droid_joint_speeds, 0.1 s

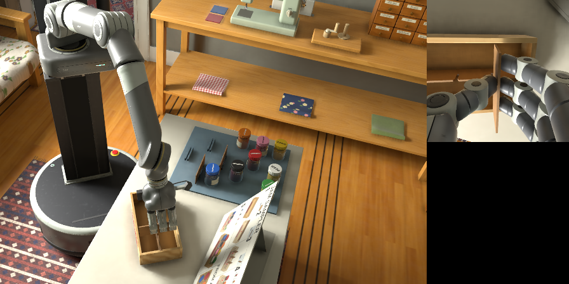R joints -19 64 -14 66 5 51 -4, 777 153 894, 14 4 -99, 98 -14 13, 0, tips 0 -11 176, 30 9 178, 0 9 178, -30 10 177. Torso joints 854. Base. Camera 1603 -92 2087, -65 31 -69, 35 93 8

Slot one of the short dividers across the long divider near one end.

[0.07, 0.02, 0.04, 0.00, 0.02, -0.02, -0.06, 1.00, 0.000, 0.000, 0.000, 0.000, 0.000, 0.000, 0.000, 0.000, 0.000, 0.000, 0.000, 0.000, 0.000, 0.000, 0.000, 0.00]
